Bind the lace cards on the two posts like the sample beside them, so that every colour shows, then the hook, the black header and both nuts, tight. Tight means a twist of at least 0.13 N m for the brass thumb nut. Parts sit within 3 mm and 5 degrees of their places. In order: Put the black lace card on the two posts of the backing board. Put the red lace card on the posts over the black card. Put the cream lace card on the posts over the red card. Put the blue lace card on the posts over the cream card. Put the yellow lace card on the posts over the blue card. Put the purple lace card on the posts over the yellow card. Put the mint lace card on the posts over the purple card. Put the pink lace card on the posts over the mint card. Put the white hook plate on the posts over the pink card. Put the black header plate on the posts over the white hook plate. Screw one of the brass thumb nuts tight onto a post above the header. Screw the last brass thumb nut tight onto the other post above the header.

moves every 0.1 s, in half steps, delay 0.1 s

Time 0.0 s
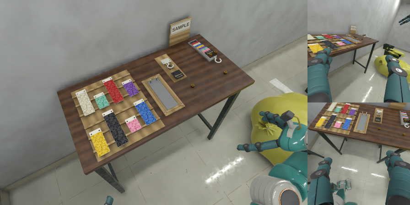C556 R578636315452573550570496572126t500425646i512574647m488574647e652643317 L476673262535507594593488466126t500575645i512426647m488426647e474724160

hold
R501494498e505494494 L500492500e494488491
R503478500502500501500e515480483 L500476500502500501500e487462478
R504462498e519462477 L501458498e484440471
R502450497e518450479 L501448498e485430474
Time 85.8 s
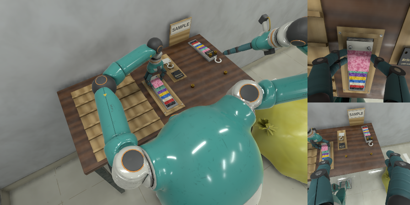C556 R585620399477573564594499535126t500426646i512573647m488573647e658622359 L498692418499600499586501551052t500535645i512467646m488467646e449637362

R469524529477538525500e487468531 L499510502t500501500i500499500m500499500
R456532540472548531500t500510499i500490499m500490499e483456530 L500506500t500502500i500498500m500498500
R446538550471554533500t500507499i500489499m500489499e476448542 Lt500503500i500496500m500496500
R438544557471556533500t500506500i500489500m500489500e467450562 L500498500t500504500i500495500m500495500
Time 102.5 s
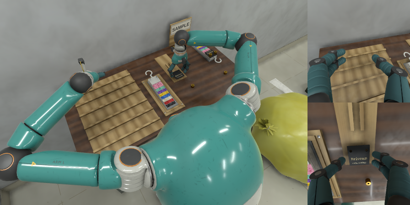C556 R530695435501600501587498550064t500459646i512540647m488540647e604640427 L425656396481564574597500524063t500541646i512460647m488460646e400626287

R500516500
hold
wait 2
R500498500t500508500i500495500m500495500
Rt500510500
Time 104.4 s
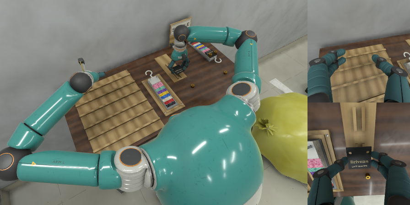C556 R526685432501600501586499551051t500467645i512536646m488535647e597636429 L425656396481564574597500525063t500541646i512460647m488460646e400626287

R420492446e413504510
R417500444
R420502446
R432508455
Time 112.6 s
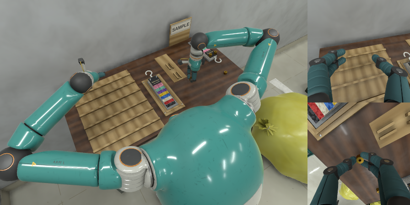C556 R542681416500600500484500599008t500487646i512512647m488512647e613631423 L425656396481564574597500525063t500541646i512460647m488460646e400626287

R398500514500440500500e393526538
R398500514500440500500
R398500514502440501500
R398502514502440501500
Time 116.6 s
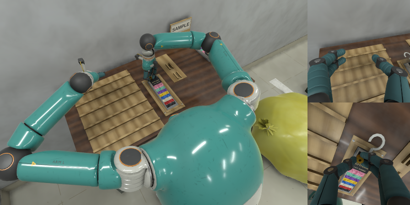C556 R490688421500600500567500574007t500488645i512511646m488512647e564639429 L425656396481564574597500524063t500541646i512460647m488460646e400626287

R499500502501616498500t500509497i500494498
R500500500501616498500t500507497i500496498m500493497
R500500500502616501500e500492500
R500500500502616501500
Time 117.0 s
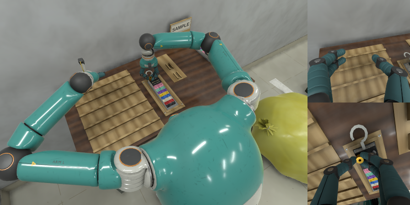C556 R490688421500600500600500496007t500487646i512511646m488512647e563639429 L425656396481564574597500524063t500541646i512460647m488460646e400626287

R500498500500616500500i500496499
R499500502500618500500
R502500501500618500500t500509496i500495498m500493497
R502500501500616500500t500510496i500494498m500492497
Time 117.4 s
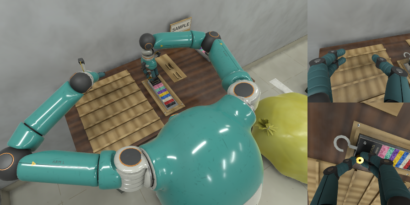C556 R490688421500600500561500421007t500487646i512511646m488512646e564638429 L425656396481564574597500524063t500541646i512460647m488460646e400626287

R502500501500616500500m500491497
R500500500501616498500
R500500500501616498500t500509496m500492497
R500500500502616501500t500508497i500495499m500493498
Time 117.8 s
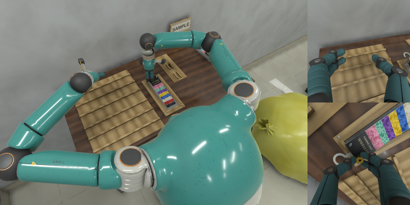C556 R490688421501600500479500402007t500487645i512511646m488512647e564639429 L425656396481564574597500524063t500541646i512460647m488460646e400626287

R502500501502616501500t500509496i500495498m500492497
R502500501500616500500t500510496i500494498
R501500498500610500500m500491497
R501500498500570500500t500507497i500496498m500493497
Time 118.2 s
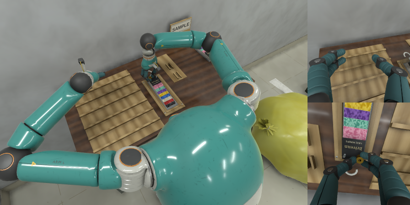C556 R490688421500600500413500451007t500487645i512511646m488512647e564639429 L425656396481564574597500524063t500541646i512460647m488460646e400626287

R500500500
hold
R500500500500500500500m500494498
hold
Rt500506498i500497499m500495498
R500500500500494500500t500502500i500499500m500498500
R500500500500482500500t500499500i500501500m500501500
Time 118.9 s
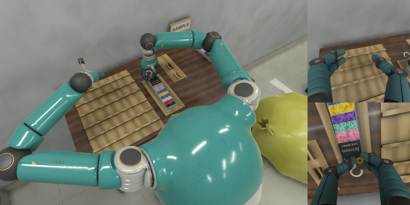C556 R490688421500600500408500461008t500487646i512511646m488512647e564639429 L425656396481564574597500524063t500541646i512460647m488460646e400626287

R499498502500444500500t500498500i500502500m500502500
R499496502500404500500t500497500i500503500m500503500
R499496502500384500500t500497500i500503500m500503500
R499498502500380500500
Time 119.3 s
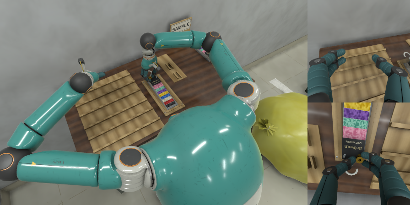C556 R490688422500600500439500421013t500484646i512514647m488515647e564639429 L425656396481564574597500524063t500541646i512460647m488460646e400626287

R497498500500382500500
R497500500500382500500i500501500
R497500500500382500500
R498500499498380499500i500501500e497494500
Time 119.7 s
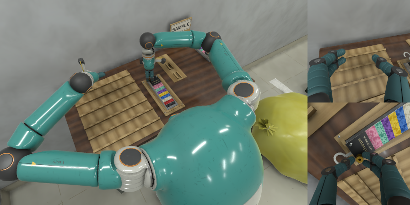C556 R490688422500600500523500403017t500482646i512516647m488516647e564639429 L425656396481564574597500524063t500541646i512460647m488460646e400626287

R497500498498380499500
R498500499500382500500
R500498497499382502500
R500500497500382500500
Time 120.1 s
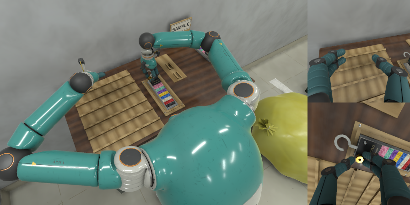C556 R489688421500600500590500457017t500482646i512517647m488516647e563638429 L425656396481564574597500524063t500541646i512460647m488460646e400626287

R500500497500382500500
R500500497500382500500
R501500498498382499500
R501500498498380499500
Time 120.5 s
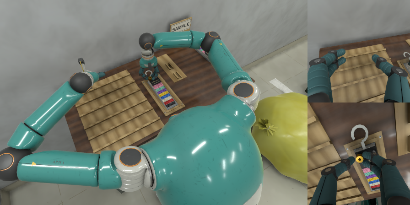C556 R489688421500600500590500543017t500482646i512517647m488516647e563639429 L425656396481564574597500524063t500541646i512460647m488460646e400626287

R501500498499380502500
R503500500499382502500
R503500500500382500500
R503500500500382500500
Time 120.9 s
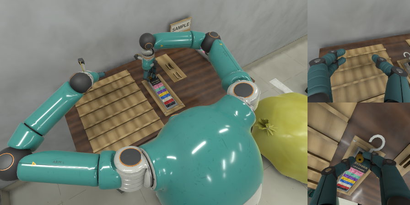C556 R490688421500600500524500597017t500482646i512517647m488516647e563639429 L425656396481564574597500524063t500541646i512460647m488460646e400626287

R503500500498382499500
R503502502498382499500e503494500
R502502501500382500500
R502502501500380500500
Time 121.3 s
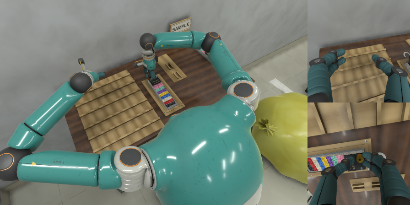C556 R490688421500600500440500580017t500482646i512517647m488517647e564638429 L425656396481564574597500524063t500541646i512460647m488460646e400626287

R502504501498380499500
R500504503498390499500
R499502502499432502500
R500500500500476500500
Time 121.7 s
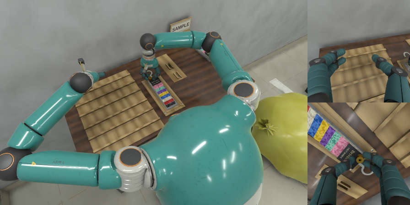C556 R491688421500600500401500510017t500482646i512517647m488517647e564639429 L425656396481564574597500524063t500541646i512460647m488460646e400626287

R500500500500496500500
R500500500
hold
Rt500506500i500495500m500495500
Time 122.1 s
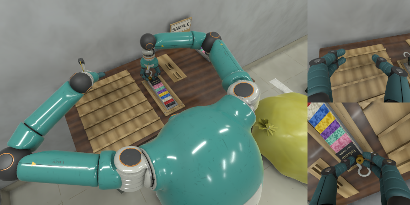C556 R491688421500600500400500505017t500482646i512517647m488517647e564639429 L425656396481564574597500524063t500541646i512460647m488460646e400626287

R500500500500506500500m500494500
R501498498500512500500i500495500
R501498498500520500500t500503498i500498499m500497498
R500500500500532500500t500506497i500496498m500495497
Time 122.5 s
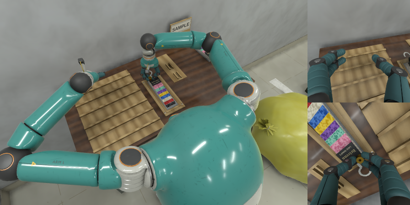C556 R491688421500600500401500512010t500486647i512513647m488513648e564639429 L425656396481564574597500524063t500541646i512460647m488460646e400626287

R498500499500564500500t500508496i500496498m500494497
R500498497500596500500t500509496i500495498m500493497
R500498497501612498500
R498500499501616498500t500509496i500494497m500492497
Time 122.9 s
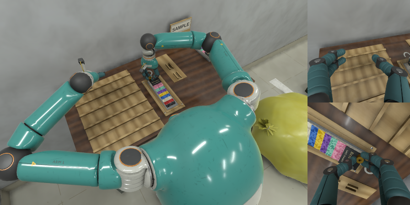C556 R491688421500600500422500562008t500488645i512512646m488513646e564639429 L425656396481564574597500524063t500541646i512460647m488460646e400626287

R497500498502616501500
R497498500502618501500i500494498
R497498500500618500500
R497498500500616500500
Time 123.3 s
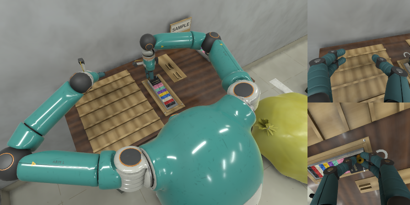C556 R490688421500600500498500600007t500488645i512512646m488512646e564639429 L425656396481564574597500524063t500541646i512460647m488460646e400626287

R497500500500616500500
R497500500501616498500
R499500502501616498500
R499498502502616501500
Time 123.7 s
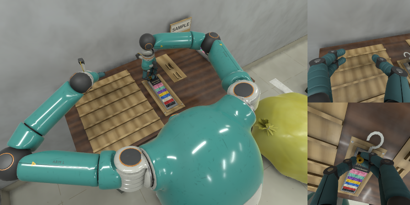C556 R489688421500600500575500566007t500488645i512512646m488512646e563640429 L425656396481564574597500524063t500541646i512460647m488460646e400626287

R499498502502616501500e502492501
R500500500500616500500
R500500503500618500500
R500498503501618498500
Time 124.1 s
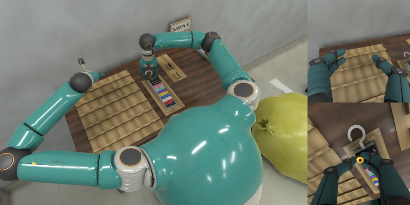C556 R489689421500600500599500486007t500488645i512512646m488512646e563639429 L425656396481564574597500524063t500541646i512460647m488460646e400626287

R503498502501616498500
R502498501502616501500
R502500501502616501500
R502500501500616500500
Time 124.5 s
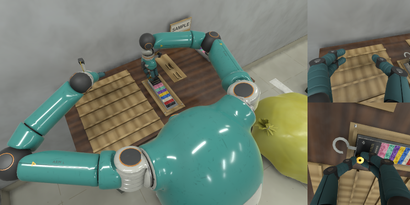C556 R490688422500600500552500415007t500488645i512512646m488512646e564639429 L425656396481564574597500524063t500541646i512460647m488460646e400626287

R503498500500618500500
R503498500500618500500
R503500500500616500500
R503500500500616500500
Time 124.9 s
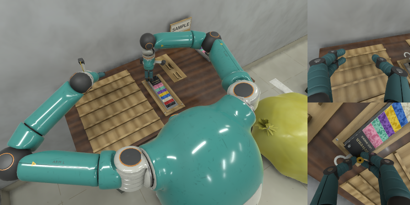C556 R490688422500600500468500405007t500488645i512512646m488512646e564639429 L425656396481564574597500524063t500541646i512460647m488460646e400626287

R501498498501616498500
R501498498501608498500
R501500498500568500500
R500500500500526500500
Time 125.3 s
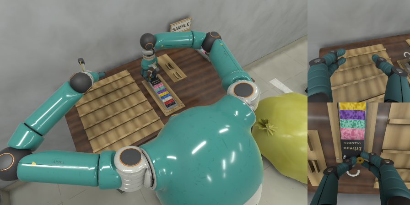C556 R491688421500600500410500457007t500488645i512512646m488512646e564639430 L425656396481564574597500525063t500541646i512460647m488460646e400626287

R500498500500504500500
hold
hold
hold
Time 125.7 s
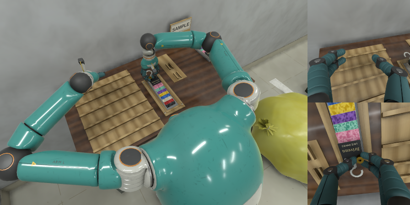C556 R491688421500600500408500461007t500488645i512512646m488512646e564639430 L425656396481564574597500524063t500541646i512460647m488460646e400626287

R500500500500494500500t500504499i500497499m500496499
R500500500500482500500t500499500i500499500m500499500
R499498502500444500500t500499500i500502500m500502500
R499496502500404500500t500498500i500503500m500503500
R497496500500384500500t500498500i500503500m500503500
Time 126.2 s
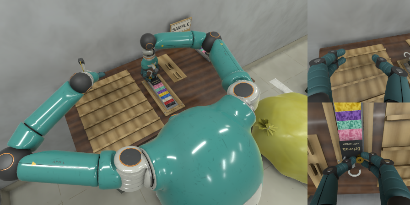C556 R491688422500600500424500436011t500485646i512514647m488513647e564639429 L425656396481564574597500524063t500541646i512460647m488460646e400626287

R497496500500382500500
R497498500498382499500
R497500500498382499500
R498500499500380500500t500499500m500501500
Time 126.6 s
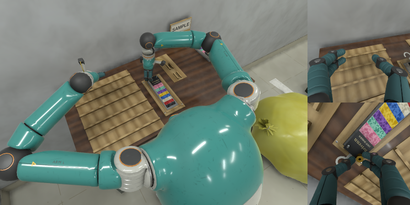C556 R490688422500600500501500400015t500484646i512516647m488516647e563639429 L425656396481564574597500524063t500541646i512460647m488460646e400626287

R498500499500380500500e500494500
R498500499498382499500t500499500i500501500
R498500499497382500500t500499500
R500500497499382502500
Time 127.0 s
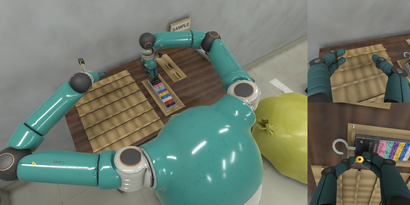C556 R490688421501600500578500438017t500483646i512517647m488517647e563639429 L425656396481564574597500524063t500541646i512460647m488460646e400626287

R500500497500382500500
R500500497500380500500
R500500497500380500500
R501500498499382502500
